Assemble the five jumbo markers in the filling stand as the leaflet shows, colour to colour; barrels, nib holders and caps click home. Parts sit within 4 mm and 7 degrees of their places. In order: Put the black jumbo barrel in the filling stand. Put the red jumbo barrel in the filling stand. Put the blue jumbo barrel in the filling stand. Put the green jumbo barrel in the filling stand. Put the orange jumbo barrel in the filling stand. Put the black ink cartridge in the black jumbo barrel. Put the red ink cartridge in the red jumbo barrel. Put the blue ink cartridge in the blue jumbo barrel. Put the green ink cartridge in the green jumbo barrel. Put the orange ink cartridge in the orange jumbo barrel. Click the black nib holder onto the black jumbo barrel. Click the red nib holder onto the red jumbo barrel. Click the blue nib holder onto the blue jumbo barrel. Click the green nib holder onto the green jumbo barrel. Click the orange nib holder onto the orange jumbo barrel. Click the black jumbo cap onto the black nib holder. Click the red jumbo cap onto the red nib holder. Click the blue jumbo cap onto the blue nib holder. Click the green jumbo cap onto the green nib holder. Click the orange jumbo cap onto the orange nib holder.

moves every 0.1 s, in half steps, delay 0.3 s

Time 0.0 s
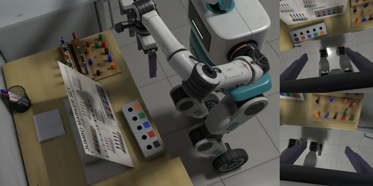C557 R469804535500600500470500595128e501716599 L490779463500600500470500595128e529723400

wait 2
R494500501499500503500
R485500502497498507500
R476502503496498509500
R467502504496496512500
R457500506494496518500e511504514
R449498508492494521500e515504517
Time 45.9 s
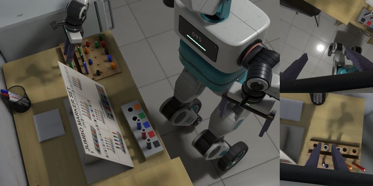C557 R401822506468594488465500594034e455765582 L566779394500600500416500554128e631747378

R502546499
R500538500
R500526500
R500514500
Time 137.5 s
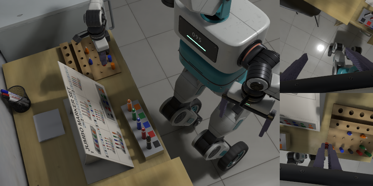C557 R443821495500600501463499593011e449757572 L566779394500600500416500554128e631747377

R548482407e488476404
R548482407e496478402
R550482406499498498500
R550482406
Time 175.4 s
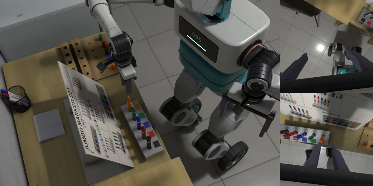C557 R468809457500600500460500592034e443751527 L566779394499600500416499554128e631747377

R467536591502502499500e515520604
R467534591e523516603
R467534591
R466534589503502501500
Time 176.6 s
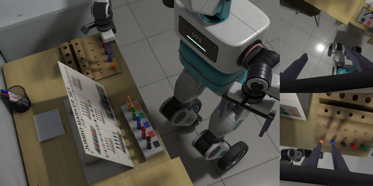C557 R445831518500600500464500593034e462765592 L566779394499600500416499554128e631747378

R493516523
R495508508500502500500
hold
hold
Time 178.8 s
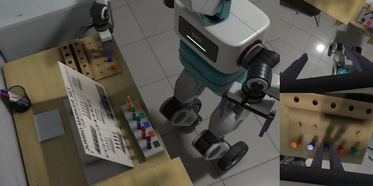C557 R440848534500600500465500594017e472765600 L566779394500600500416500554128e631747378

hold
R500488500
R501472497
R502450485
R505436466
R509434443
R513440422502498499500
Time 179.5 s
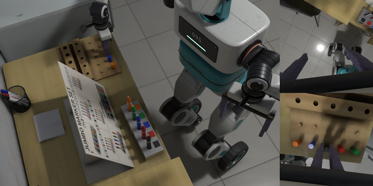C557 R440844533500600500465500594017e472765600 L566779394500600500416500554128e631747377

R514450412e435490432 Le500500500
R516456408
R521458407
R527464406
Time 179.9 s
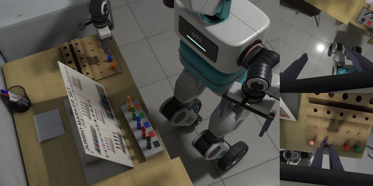C557 R442830519500600500464500593017e460764589 L566779394500600500416500554128e631747378

R528466405498498501500
R531470406
R533472405e469476404
R537476407
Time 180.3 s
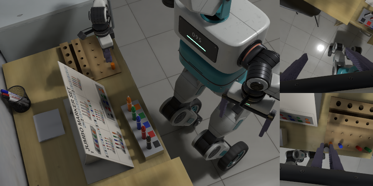C557 R447821498500600501464499593017e447761569 L566779394500600500416500554128e631747378

R539478408499498498500
R541482407
R544484407498498501500
R547484408
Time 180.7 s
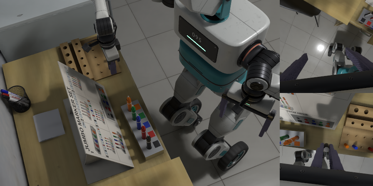C557 R454816479500600501463499593017e442757552 L566779394500600500416500554128e631747378

R547484408e514482404
R544486407497498499500e522480406
R544486407
R545486409
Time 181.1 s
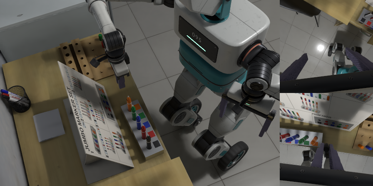C557 R463812458500600501462499593017e442754529 L566779394500600500416500554128e631747378

R547484408498498501500
R547484408
R544486407498498501500
R542488408
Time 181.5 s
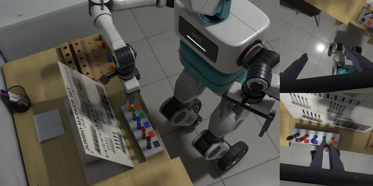C557 R473808438500600501461499592017e448750507 L566779394500600500416500554128e631747378

R541494414497498499500
R535504427
R522514451
R509518476
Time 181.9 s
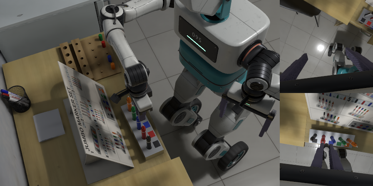C557 R484805417500600502460499592017e462748487 L566779394500600500416500554128e631747378

R502512492498500501500
hold
hold
hold
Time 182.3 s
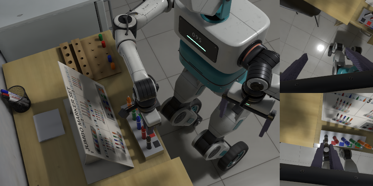C557 R489808406500600501460500591017e471750478 L566779394500600500416500554128e631747377

R498512501
R497522502
R497524502
R498520501
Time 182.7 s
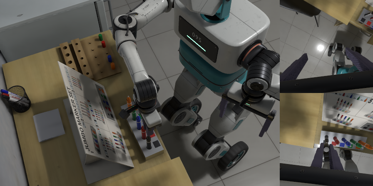C557 R489808406500600500460500591017e471750478 L566779394500600500416500554128e631747378

R500520500
R500522500
R499524498
R500524500
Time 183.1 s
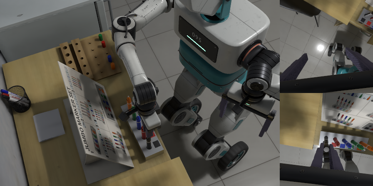C557 R489813406500600500460500591017e470752478 L566779394500600500416500554128e631747378

R500526500
R500526500
R501524502
R499526503
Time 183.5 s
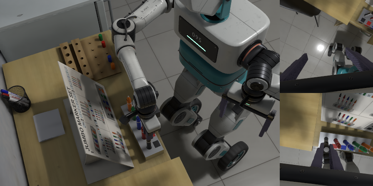C557 R489819406500600500460500592017e469755478 L566779394500600500416500554128e631747378

R499528503
hold
hold
R498516501
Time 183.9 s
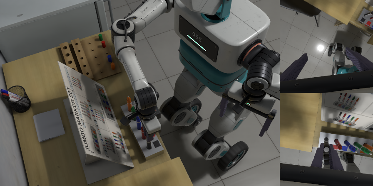C557 R489820406500600499460501592017e469756478 L567779395499600500416500554128e631747377

R498506501
R498500501
R498498501
R500496500
hold
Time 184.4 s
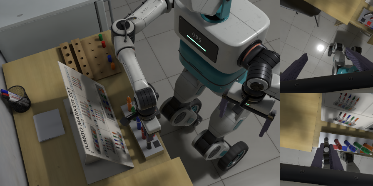C557 R489820406500600500460500591017e469756478 L566779394500600500416500554128e631747378

hold
R500496500500500500517
hold
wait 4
R500494500
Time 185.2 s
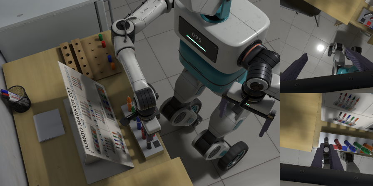C557 R489820406500600500460500592025e469756478 L566779394500600500416500554128e631747378

R500482500
R499460503
R498434508
R490426525
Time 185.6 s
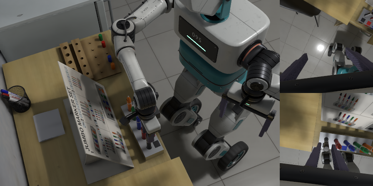C557 R489818406500600500460500592034e470755478 L566779394500600500416500554128e631747377

R479436553
R468464578
R464498590500502500500
R463520596
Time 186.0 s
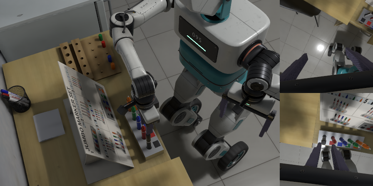C557 R486803412500600500460500591034e466747483 L566779394500600500416500554128e631747378

R462528599502502499500
R462530599e450512590
R463528596
R463528596
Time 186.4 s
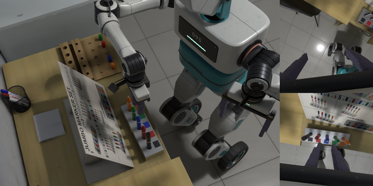C557 R479804430499600499460501592034e454748497 L566779394499600500416499554128e631747378

R464530597502502499500
R464528597
R463526596
R463528596504502500500
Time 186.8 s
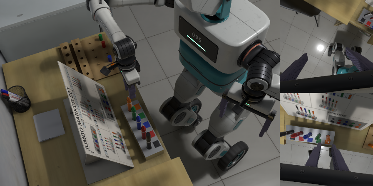C557 R470811454500600499461501592034e443753525 L566779394499600500416499554128e631747377

R463528596
R463526596
R463526596500502500500e523514610
R463526596e533512607
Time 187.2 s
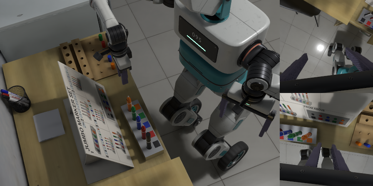C557 R462817476500600500462500593034e442758548 L566779394499600500416499554128e631747377

R463526596e540516600
R463526596e548516597
R463528596
R463526596503502501500
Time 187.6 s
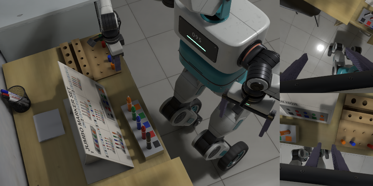C557 R455822495500600499463501593034e446760567 L566779394499600500416499554128e631747378

R463526596
R462526594
R464526595500502500500
R464526590
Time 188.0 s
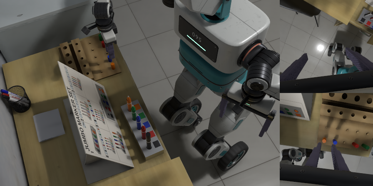C557 R446828516500600500464500593034e459764588 L566779394499600500416500554128e631747377

R467526584
R474524565e536504525
R483518541e520504513
R492510521e507502507
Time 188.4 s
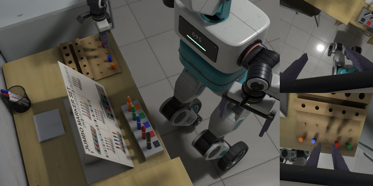C557 R438834537500600499465501594034e474765602 L566779394499600500416500554128e631747377

R496504509e501500502
Re499500498
hold
R501500497
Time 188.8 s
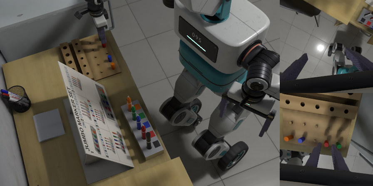C557 R435838545500600500465500594034e480765605 L566779394500600500416500554128e631747378

hold
hold
R502500499
hold
hold
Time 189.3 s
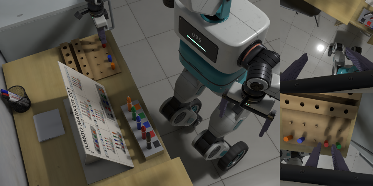C557 R435838545500600500465500594034e480765605 L566779394500600500416500554128e631747377

hold
R500510500
R500522500
R499536498
R500542500
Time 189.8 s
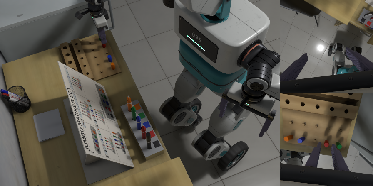C557 R436838545500600500465500594034e480765605 L566779394500600500416500554128e631747377

R500536500500502500500
R500524500
R500510500
R500502500
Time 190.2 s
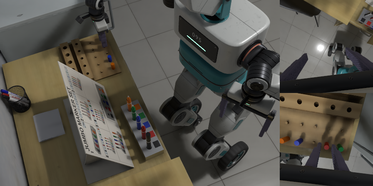C557 R436845545500600500465500594034e479765605 L566779394500600500416500554128e631747377

hold
R500500500500500500466
hold
hold
hold
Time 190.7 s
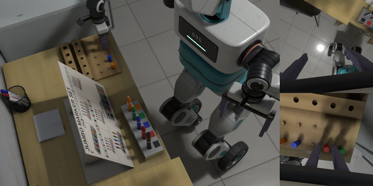C557 R436848545500600500466500594034e478765604 L566779394500600500416500554128e631747377

hold
hold
hold
hold
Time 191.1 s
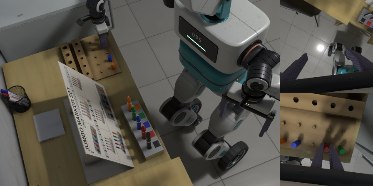C557 R436848545500600500466500594017e478765604 L566779394500600500416500554128e631747377

hold
hold
hold
R498500501
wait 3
R500488500
R502472499
R505452485
R507438465
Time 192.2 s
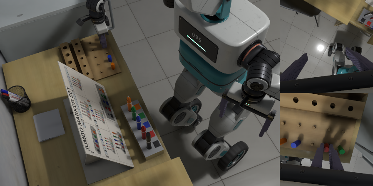C557 R435848545500600500466500594017e478765604 L566779394500600500416500554128e631747377

R511440442502498499500
R516446422
R518454411
R519460409
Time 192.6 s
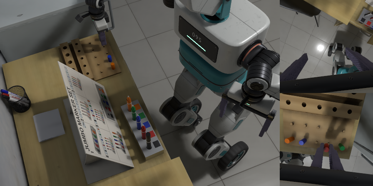C557 R436838541500600500466500594017e478765604 L566779394500600500416500554128e631747378

R521462407e436490434
R522464406499498498500e439484427 Le503496501
R524466405e444484424
R527470406e448486415
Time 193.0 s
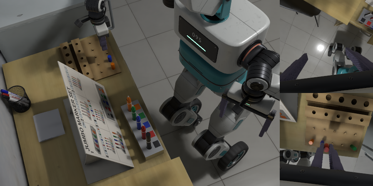C557 R440827520500600501465499594017e460764589 L566779394500600500416500554128e631747377

R529472407498498501500e455484415
R531474406e461480406
R534478406e468478407
R537480407
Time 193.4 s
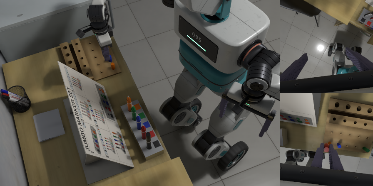C557 R446819499500600501464499593017e448760570 L566779394500600500416500554128e631746378

R539482408499498498500
R542486408
R544488407498498501500
R545488409
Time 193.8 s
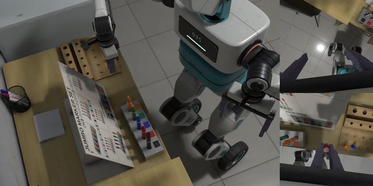C557 R454814478500600501463499593017e442756548 L566779394500600500416500554128e631747378

R545488409
R544490407497498499500
R544490407e526484409
R545488409
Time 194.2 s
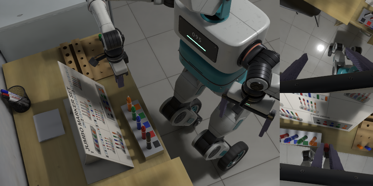C557 R464811457500600501462499592017e443753525 L566779394500600500416500554128e631747378

R545488409498498501500
R543490410
R540492417
R536494429
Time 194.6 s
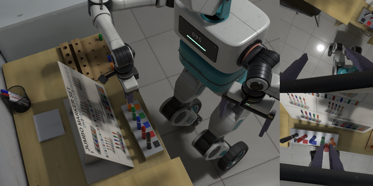C557 R473809436500600501461499592017e450750504 L566779394500600500416500554128e631746378

R525500449
R513504471
R504504488
hold
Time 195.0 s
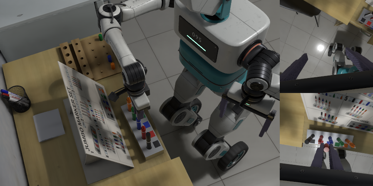C557 R481807420500600501460499592017e458749491 L566779394500600500416500554128e631746378

hold
R502512499
R503522498
R502524499
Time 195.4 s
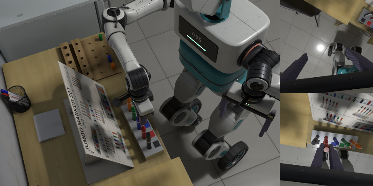C557 R483808416500600500460500592017e461750488 L566779394500600500416500554128e631747378

R500520500
R500520500
R500522500
R500524500
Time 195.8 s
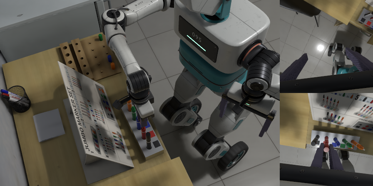C557 R484812416500600500460500592017e461752487 L566779394500600500416500554128e631747378

R500526500
R501526502
R501526502
R498524501
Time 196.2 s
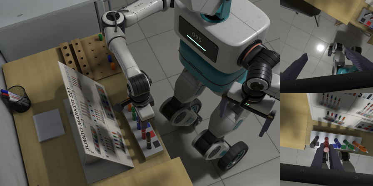C557 R484817416500600500460500592017e460754487 L566779394500600500416500554128e631747378

R498526501
R499528503
hold
hold
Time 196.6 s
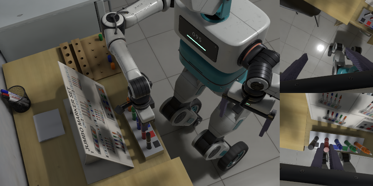C557 R484820416500600499460500592017e460756488 L567779395499600500416500554128e631747378

hold
R498516501
R500508500
R500502500
R500498500
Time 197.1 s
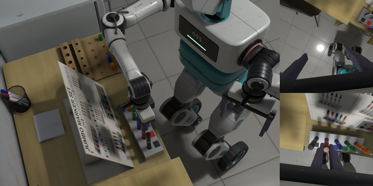C557 R484821416500600499460500592017e460756488 L567779395499600500416500554128e631747378

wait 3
R499498498500500500517
hold
hold
R500498500
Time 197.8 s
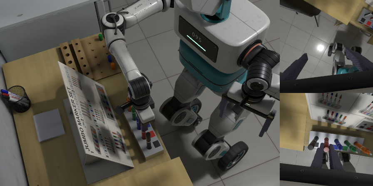C557 R484821416500600500460500592017e460756487 L566779394500600500416500554128e631747378

hold
hold
R500498500
R500488500
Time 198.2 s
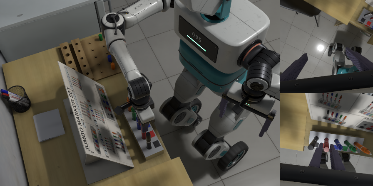C557 R484820416500600500460500592034e460756487 L566779394500600500416500554128e631747378

R500472500
R498446504
R495426515
R484432543
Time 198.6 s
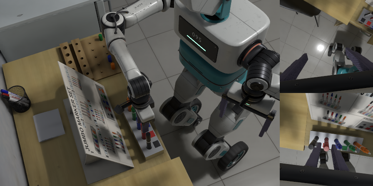C557 R484818416500600500460500592034e460755487 L566779394500600500416500554128e631747378

R473454571
R466490586
R465520592502502499500
R464534595
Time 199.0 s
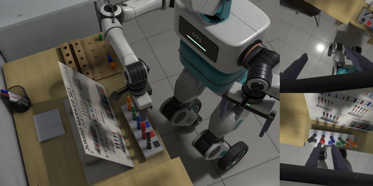C557 R481804423500600500460500592034e458749491 L566779394499600500416499554128e631747378

R463536596e460516595
R465538596502502499500
R465536596
R464536595
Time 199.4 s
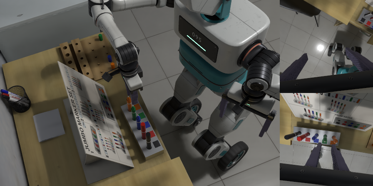C557 R472809446500600499461501592034e445751516 L566779394499600500416499554128e631747378

R463536593
R464534595502502499500
R464534595
R463534593
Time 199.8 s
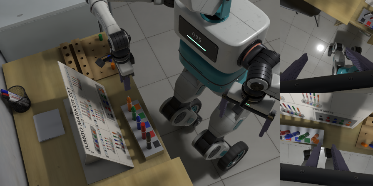C557 R465817467500600499462501592034e441757539 L566779394499600500416499554128e631747378

R463534593503502501500
R464534595
R464534595
R464534595500502500500
